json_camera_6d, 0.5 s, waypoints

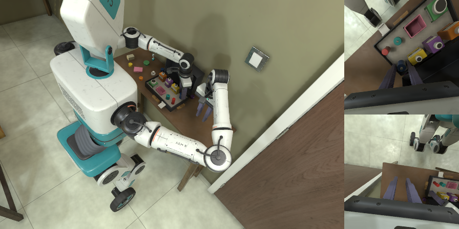R 141 8 985, -14 57 81, -66 -66 35, 30. L 60 -120 1234, -5 56 83, -20 -82 54, 39. Base. Camera 980, 14 -57 -81
{"right": {"position": [0.141, 0.008, 0.985], "rotation": [-0.738, 0.486, -0.468, -0.661, -0.663, 0.353], "gripper": 0.030}, "left": {"position": [0.060, -0.120, 1.234], "rotation": [-0.979, 0.141, -0.149, -0.200, -0.816, 0.542], "gripper": 0.039}, "base": [0.000, 0.000, 0.000]}

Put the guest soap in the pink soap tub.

{"right": {"position": [0.141, 0.009, 0.985], "rotation": [-0.744, 0.480, -0.465, -0.653, -0.669, 0.355], "gripper": 0.030}, "left": {"position": [0.064, -0.134, 1.213], "rotation": [-0.979, 0.144, -0.147, -0.201, -0.814, 0.544], "gripper": 0.037}, "base": [0.000, 0.000, 0.000]}
